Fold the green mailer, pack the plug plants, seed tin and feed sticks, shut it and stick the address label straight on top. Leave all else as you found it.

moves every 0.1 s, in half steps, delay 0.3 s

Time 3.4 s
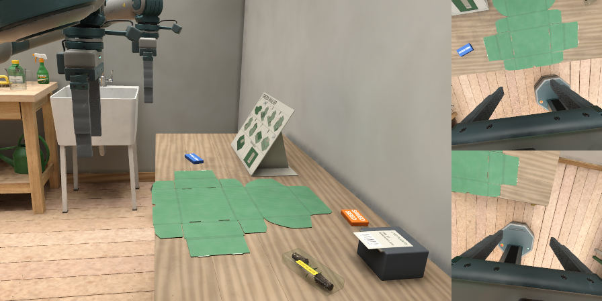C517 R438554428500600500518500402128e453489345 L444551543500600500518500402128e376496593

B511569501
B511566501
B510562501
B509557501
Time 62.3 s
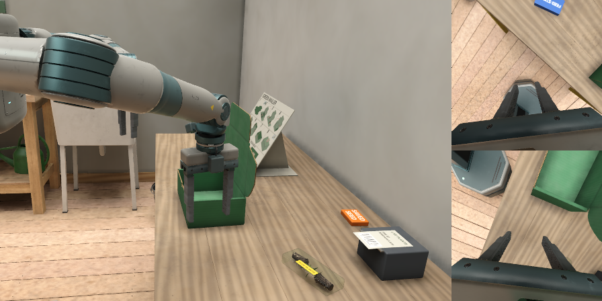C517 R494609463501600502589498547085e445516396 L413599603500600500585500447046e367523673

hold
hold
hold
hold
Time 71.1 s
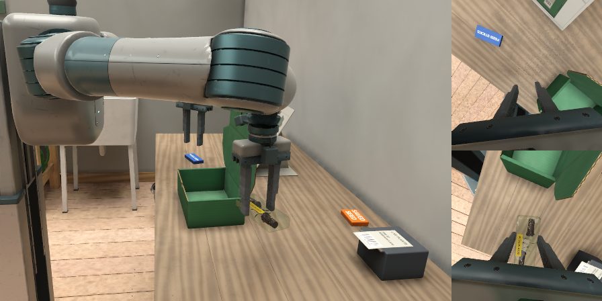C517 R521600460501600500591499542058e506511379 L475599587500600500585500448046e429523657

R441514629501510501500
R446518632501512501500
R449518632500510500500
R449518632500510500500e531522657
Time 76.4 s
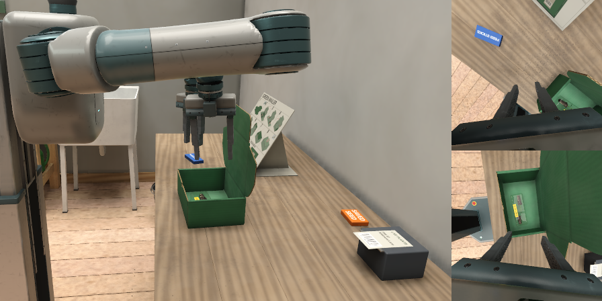C517 R496584504508599509600492494080e521502418 L475599587500600500585500448046e429523657

R565422421512538492500
R593438447512540489503
R621462482512540489500
R635482508511538491503e503510500
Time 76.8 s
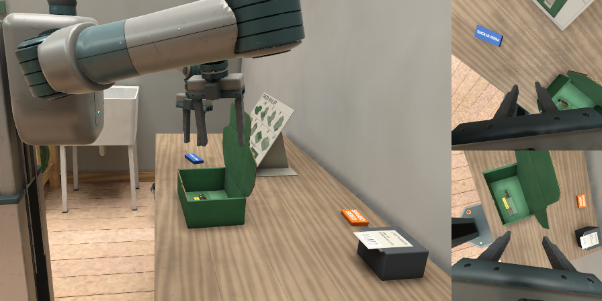C517 R502567484516598513595488472087e511493393 L475599587500600500585500448046e429523657

R642496525511536491500e517512523
R642504533512536489503e525516535
R637518539512536489500e531522544
R630536544512536489503
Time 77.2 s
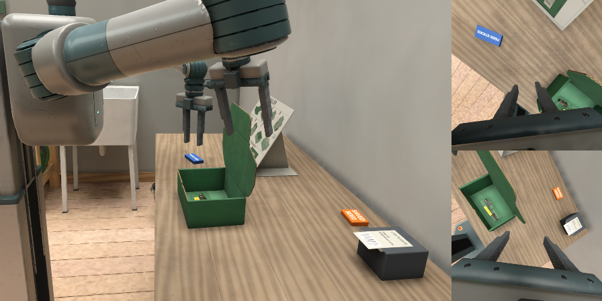C517 R520559479524596516586487450093e505493383 L475599587500600500585500448046e429523657

R622556550512536489500
R612572555513536488503
R607582558512534487500
R602586559511534488503
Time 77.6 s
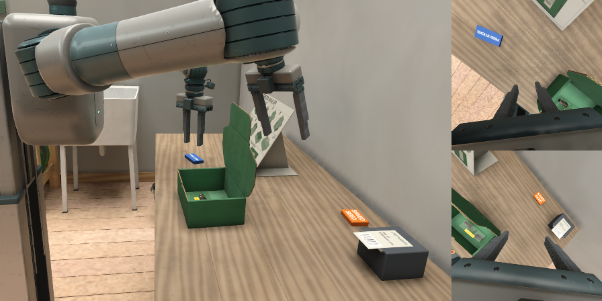C517 R543561484531594516573487433099e510496389 L475599587500600500585500448046e429523657

R600584560512534489500e537560584
R600584560512534489503e533562586
R600586560513534488500e529564588
R600588560512534489503e525570592
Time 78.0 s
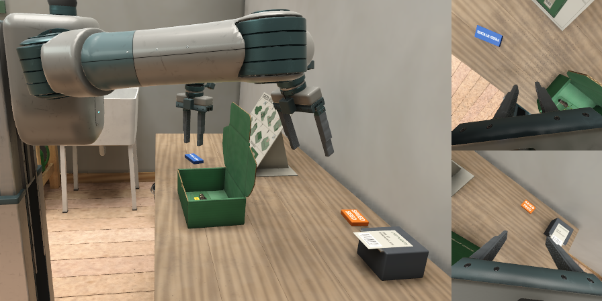C517 R562574493540591515557488418105e517505401 L476599587500600500585500448046e429523657

R600586560512534489500e521574602
R598586558512534489503e516576605
R598584558513534488500e510578611
R595582556512532489500e504576616
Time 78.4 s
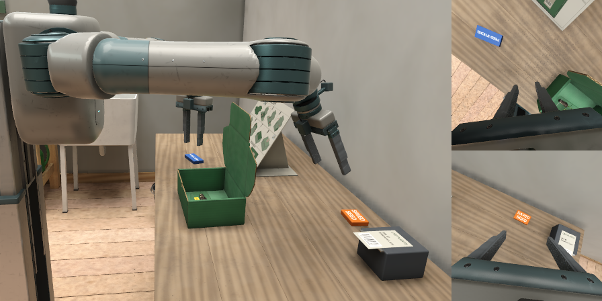C517 R580588503547588512539492408111e522515415 L475599587500600500585500448046e429523657

R584572551512528489500e499568609
R566558540508522491500
R541536526507514493500
R518518513504508496503
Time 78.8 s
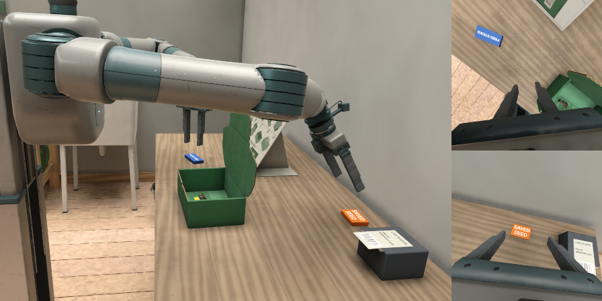C517 R597602512553584507519497402114e524527432 L476599587500600500585500448046e429523657

hold
R496500502501500499500
hold
R497498500
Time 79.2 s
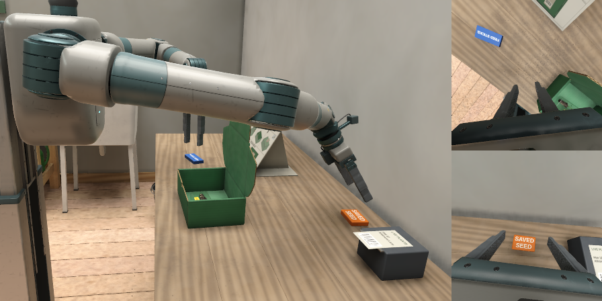C517 R606610517556582505508500400117e523534443 L476599587500600500585500448046e429523657

hold
hold
R499516499500498500500
R500536500500496500500
R500562500
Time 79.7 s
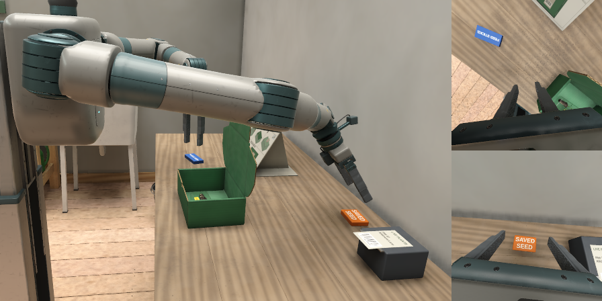C517 R606610517557582505508500400117e523534444 L475599587500600500585500448046e429523657

R501576499
R499580499e487550526
R500574497e486544525
R497558497
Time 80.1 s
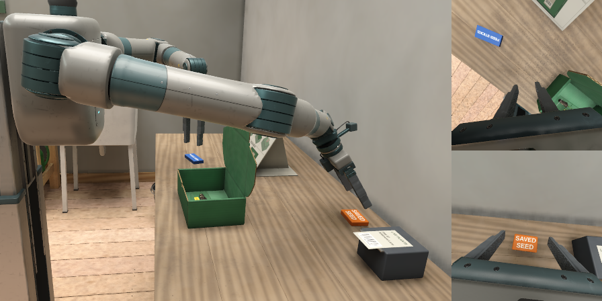C517 R606617518557582506510500401117e523537445 L475599587500600500585500448046e429523657

R497542497
R497524497
hold
hold
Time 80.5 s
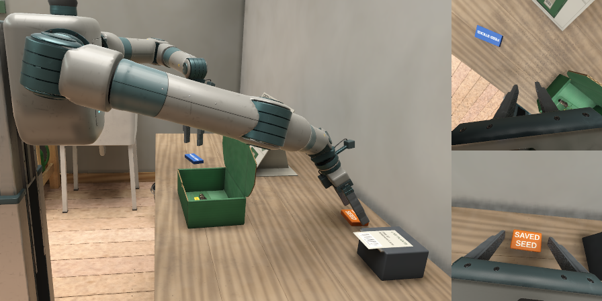C517 R607628518557582506510500401117e521545448 L476599587500600500585500448046e429523657

R497498497500498500497
R497498497500498500496
R497498497500500500497
hold
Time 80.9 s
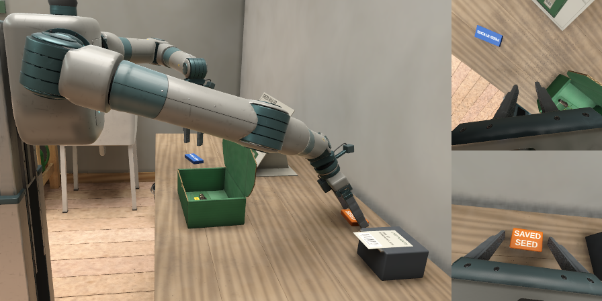C517 R606632518557582506510500401117e520547449 L475599587500600500585500448046e429523657

R499498499500500500497
hold
R499496499500500500497
R497496497
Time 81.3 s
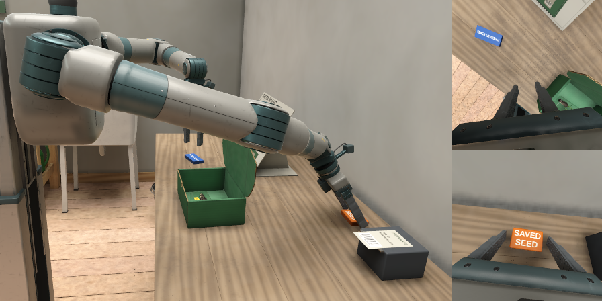C517 R606632518557582506510500401108e520547449 L475599587500600500585500448046e429523657

R497496497500500500497
hold
R497498497500500500497
hold
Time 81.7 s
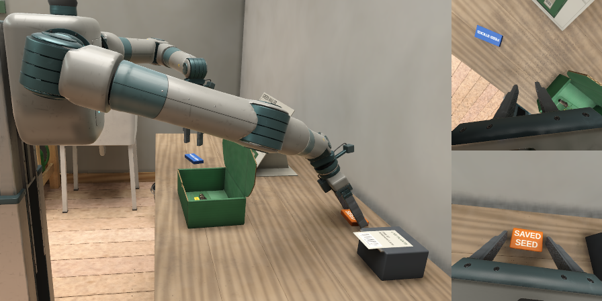C517 R606632518557582506511500401102e520547449 L475599587500600500585500448046e429523657

R499498499501500499497
R499498499
R499498499500500500497
R497498497500500500500
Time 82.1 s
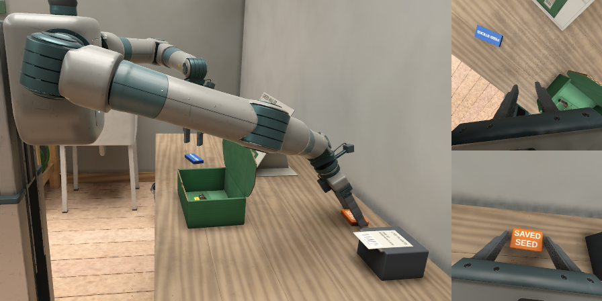C517 R606632518557582506510500401096e520547449 L475599587500600500585500448046e429523657

R497498497500500500497
hold
R498498496500500500497
hold
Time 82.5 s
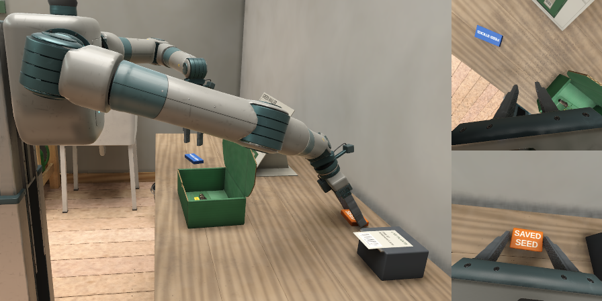C517 R606632518557582506511500401090e520547449 L475599587500600500585500448046e429523657

R497498497500500500497
hold
R499496499500500500497
hold
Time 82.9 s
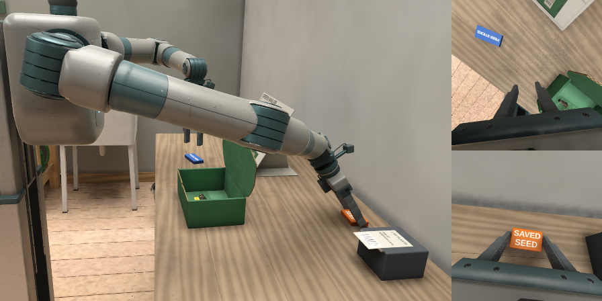C517 R606632518557582506511500401087e520547449 L475599587500600500585500448046e429523657

hold
hold
hold
hold
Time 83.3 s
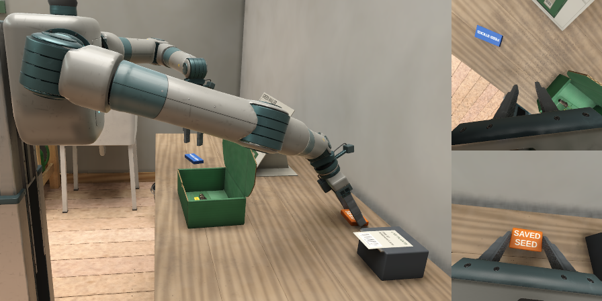C517 R607632518557582506511500401085e520547449 L475599587500600500585500448046e429523657

hold
R497496497
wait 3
R497472497 L511478497
R496444499 L525456499
R492406500501500499500e514446478 L547426499
R482384502e515428471 L559406500
R462374509501498499500 L569394498
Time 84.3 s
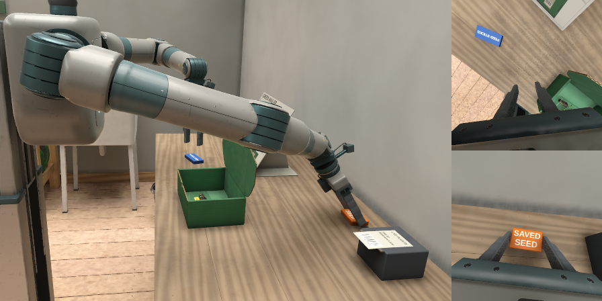C517 R606631518557582506511500401085e520546449 L475599587500600500585500448046e429523657

R444376514500496500500 L572388497500502500500
R428382521 L574388499
R421386523499494501500e506432481 L575390500e548444473
R415386526e504430487 L582398501e556450467
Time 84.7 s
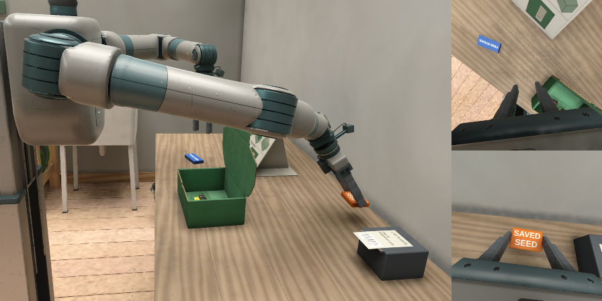C517 R604614519557582506511500401085e523536443 L485585587500600500585500448046e435517655

R415388526500494500500e502430491 L592412505e559456464
R415388526e500434497 L605438508e566472460
R415390526500494500500e499436499 L614462514
R414390527e496432507 L606482514501502499500
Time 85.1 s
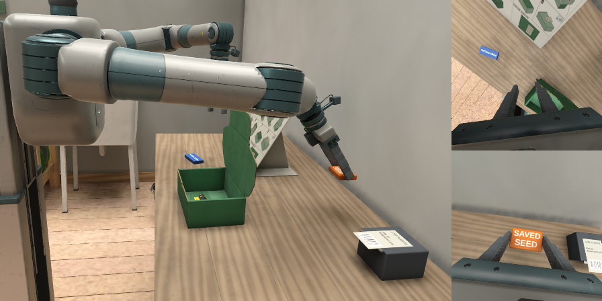C517 R592595523557582508514500401085e524524438 L498567588500600500585500447046e442508651

R414390527500494503500 L586494512
R414388527 L553500507
R412386526499494501500
R412388526
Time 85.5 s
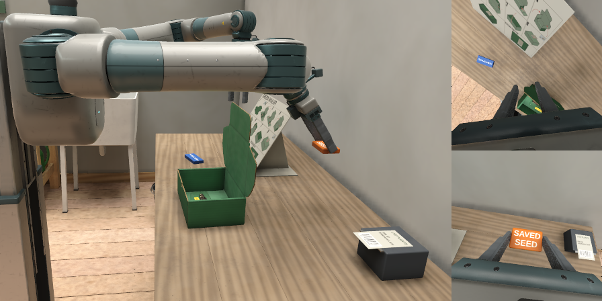C517 R578577527557581510517500401085e524512437 L516559590499600499585501447046e453504645

R415390526500494500500e487432523 L500498497
R426406522e487438523
R441424517
R462454509
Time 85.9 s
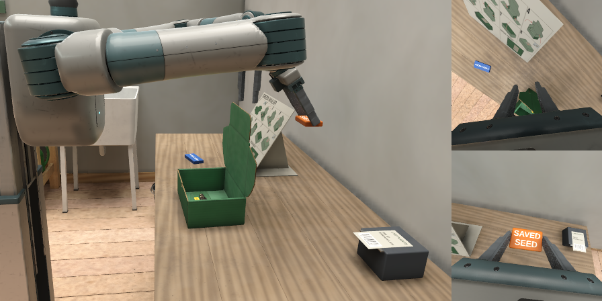C517 R564558532557582511520500402085e523501439 L523559591500600500584500446046e456504642

R482476502500498500500
hold
hold
hold
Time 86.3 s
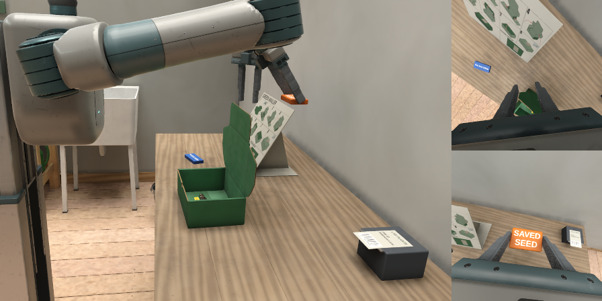C517 R554545536556582512521500402085e521492442 L523559591500600500584500446046e456504642

hold
hold
hold
L497498495
hold
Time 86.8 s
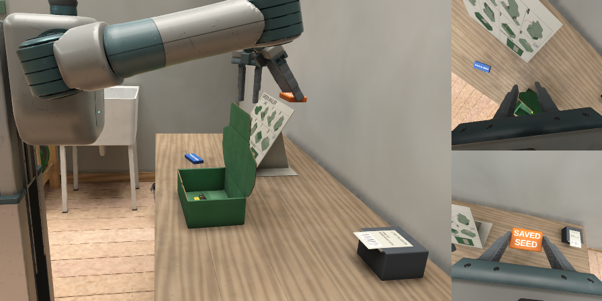C517 R553544536556582513522500402085e521491442 L523559591500600500584500446046e456504642

hold
L498496496
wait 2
B497500500
B486501500
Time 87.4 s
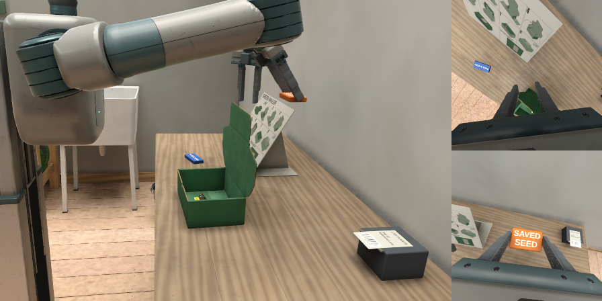C517 R553544536556582513522500402085e521491442 L523559590500600500584500446046e456504642

B472503500
B457505500
B447506500
B440506500
B439506500
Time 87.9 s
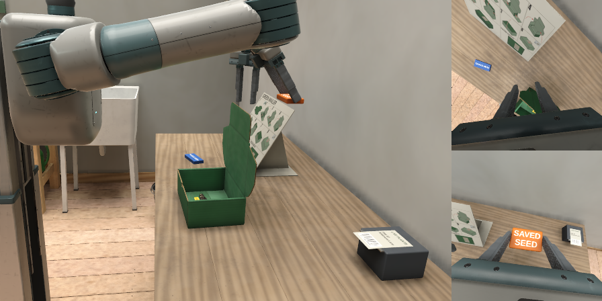C517 R550545535556582513522500402085e515491442 L519560590499600500584501446046e451504642

B441506500
B448506500
L504502498 B459505500
B472503500
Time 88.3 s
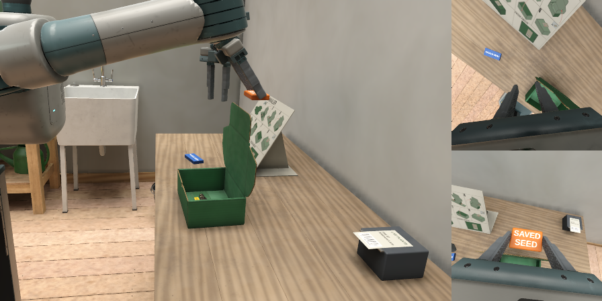C517 R523543533557581513522500403085e491491440 L492558588500600500584500446046e427504640

B487501500
hold
hold
hold
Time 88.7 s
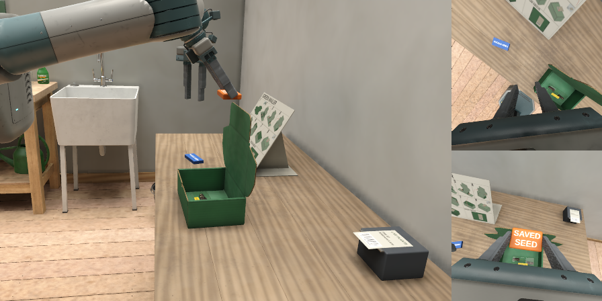C517 R505543532557581513522500402085e473491438 L474559586500600500584500446046e409504638

R489492498500500500500
R486490498
hold
hold
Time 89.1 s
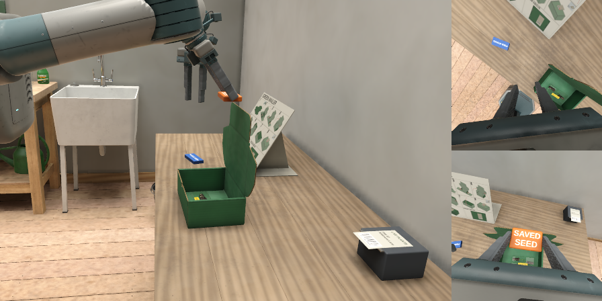C517 R506545532556582513522500402085e472491438 L476560586499600500584500446046e409504638

hold
hold
hold
hold
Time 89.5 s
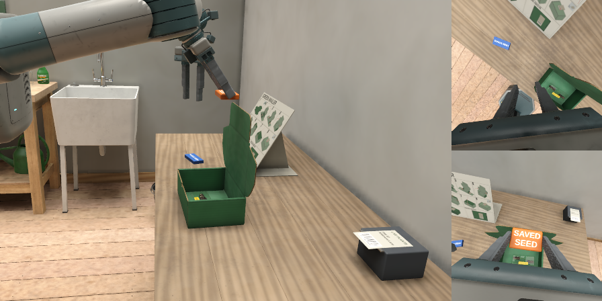C517 R504544532556582513522500402085e472491438 L474559586500600500584500446046e408504638

R473496492
R448498486
R414498476
R391500472
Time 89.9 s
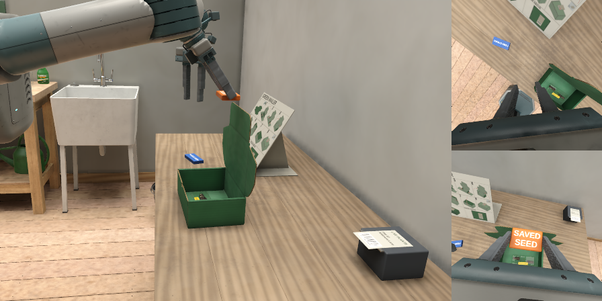C517 R505544532556582513522500402085e472491438 L475559586500600500584500446046e408504638

R391510472e497490500
R409528475
R457562485
R503594497
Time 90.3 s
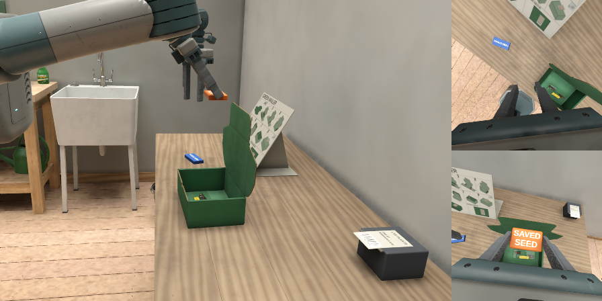C517 R493544529556582513522500402085e472490437 L475559586500600500584500446046e408504638

R534616504
R546622509e517584502
R546624509e513582506
R546622509e510580504
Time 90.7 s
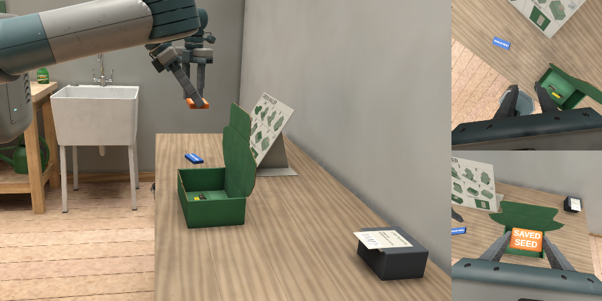C517 R483550527557581513522500402085e473493438 L474559586500600500584500446046e408504638

R546622509
R549622509
R549624509
R546620509e499582513
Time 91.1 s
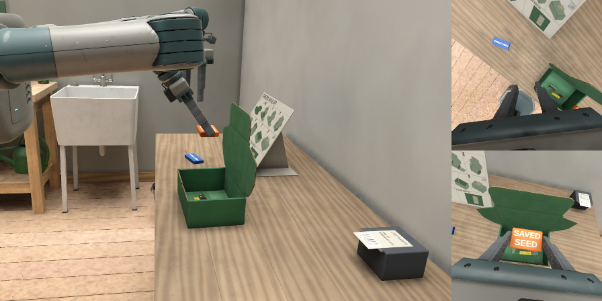C517 R492573529556582512522500402085e475507439 L475559586500600500584500446046e408504638

R539604508e498570509
R532582507e496554510
R520550502e497534506
hold
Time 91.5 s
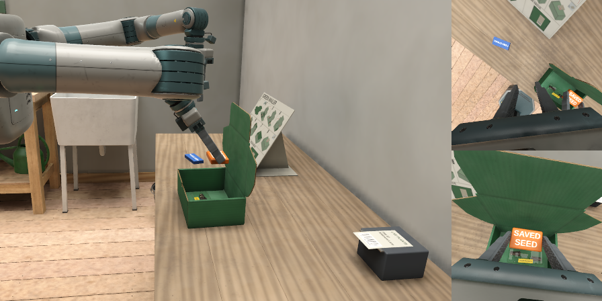C517 R500594530556582512522500402085e476521440 L475559586500600500584500446046e408504638

hold
hold
hold
R499516499
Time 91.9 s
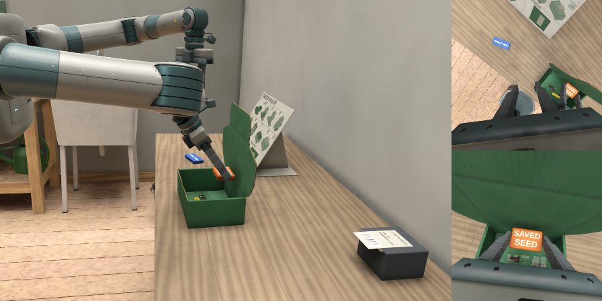C517 R504605531556582512522500402085e475528441 L475559586500600500584500446046e408504638

R499534499
R499560499
R499572499
R499580499e491556510
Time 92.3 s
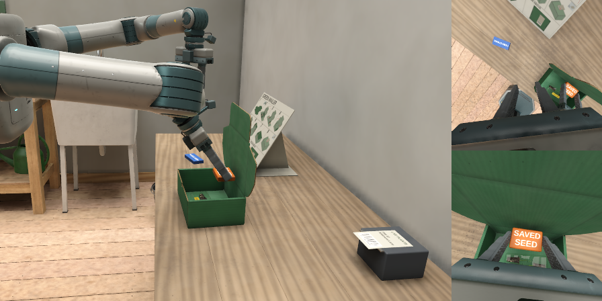C517 R505607531556582513522500402085e475528441 L475559586500600500584500446046e408504638

R499578499501498499500e491550508
R499568499e492540506
R497558497
R499542499
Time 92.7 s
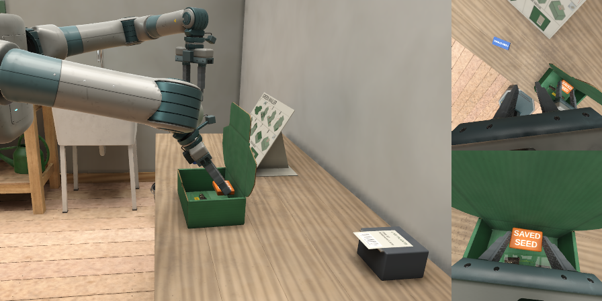C517 R505619532556582512522500402085e474536442 L475559586500600500584500446046e408504638

R497532497
R499516499
R499506499500500500512
hold
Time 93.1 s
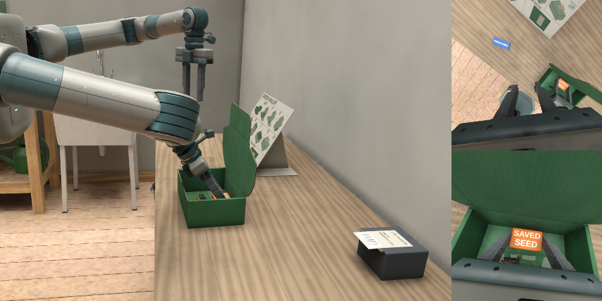C517 R505629532556582513523500403085e473542443 L475559586500600500584500446046e408504638

hold
hold
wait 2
R498474496 L498514514501504499505
R498446496 L496532534503510497517
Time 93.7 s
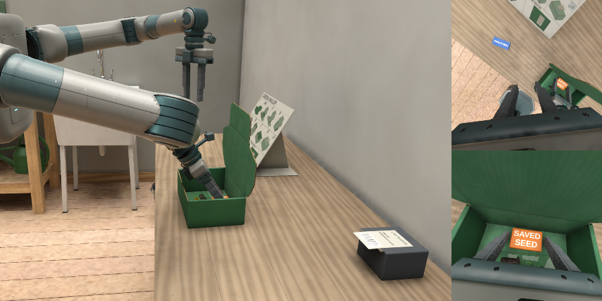C517 R505630532556582513523500403097e473544444 L475559586500600500584500446046e408504638

R500410497e512444489 L495554560504516496500
R498388493499498501497e515424484 L493568577507520493512
R497384473496490507496e515412465 L492578587507522493500
R496396448491482513500 L492582592508524491512
R496428421488474519497 L494584591507524493500
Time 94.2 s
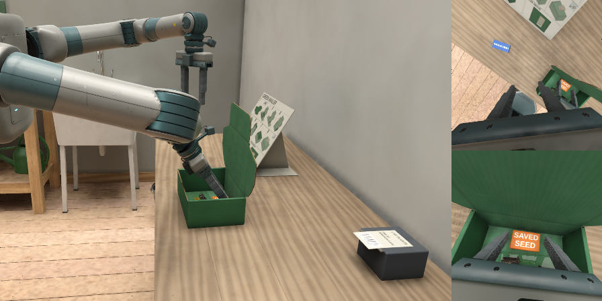C517 R505624531556582513523500403097e474540443 L475563591501600501582500442063e405506640

R493456405486468522500 L494584591509524492511
R493478400483466525497 L494584591509524492500
R493486397481464524500e492458407 L492584592508524491512
R493488400481464524497e488460414 L494582594508524491500
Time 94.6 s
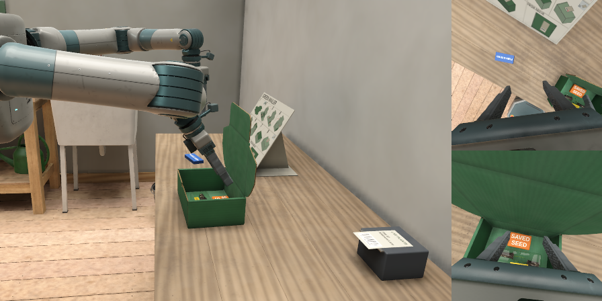C517 R504606525550585514531498405090e476526433 L474577606506600504573498432087e396514646

R492488398483464525500e486464417 L494582594508522491512
R493488397483466525497e483468423 L494582591508524491500
R493486394483466525500 L495580590507522493506e465524512
R493488394481466524497 L494570578507520493500
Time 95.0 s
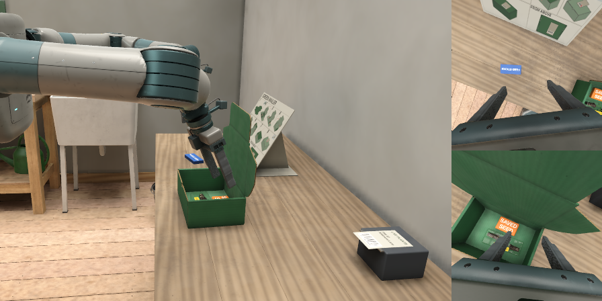C517 R504604508535592514550494414084e475518417 L473592622511599507563499422110e387520651

R494484396481464524500 L495554563505516494500
R493486394483464525497 L495534539504510496500
R493486397483464525500
R494488408486470522497
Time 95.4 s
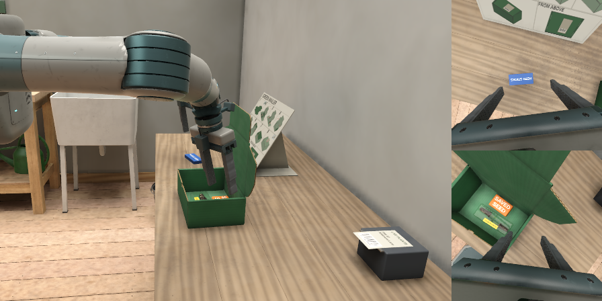C517 R502602491519598511567495426078e471513404 L473606637516598509552499415128e380525653

R496490427488476516500
R496494453492484509497
R497496476
R498498490497498500497
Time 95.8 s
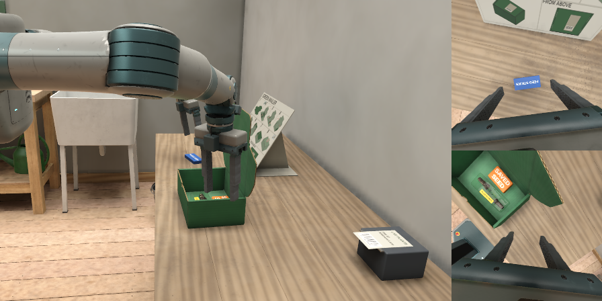C517 R502600477506600504580498440072e468511395 L472610642518598509548499412128e378526654

hold
R499498499500500500497
hold
R499498499500500500497
